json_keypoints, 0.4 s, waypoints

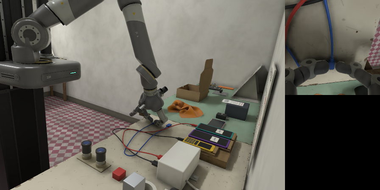R 493 274 769, 4 35 -94, -94 33 9, 10, tips 0 -18 158, 30 123 159, 0 15 160, -30 121 160. Camera 751 -535 1146, -36 89 -28, 92 39 7
{"arm": {"points": [488.7, 232.1, 881.4, 507.4, 269.0, 767.8, 479.3, 279.0, 770.4], "thumb": [0.0, -17.9, 157.7], "index": [30.3, 123.0, 158.6], "middle": [0.0, 15.5, 160.0], "ring": [-30.3, 121.1, 160.2]}}

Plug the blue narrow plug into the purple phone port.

{"arm": {"points": [488.7, 232.1, 881.4, 502.8, 270.7, 768.2, 484.0, 277.4, 769.9], "thumb": [0.0, -14.1, 157.3], "index": [30.3, 124.2, 157.6], "middle": [0.0, 10.5, 160.0], "ring": [-30.3, 125.6, 155.8]}}
